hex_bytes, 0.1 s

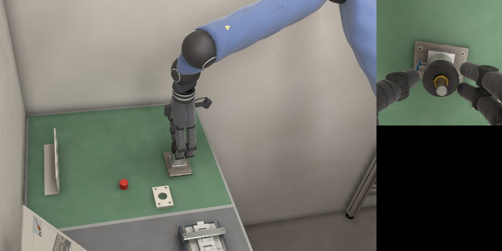R 58 924 948, 1 100 -1, 30 -1 -95, 52, tips 0 -38 176, 15 36 178, -15 36 178. Base. Camera 1007, 6 66 74, 100 -9 0

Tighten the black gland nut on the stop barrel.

7FD80680080080C5C1A86800800800800800800800800800800800800
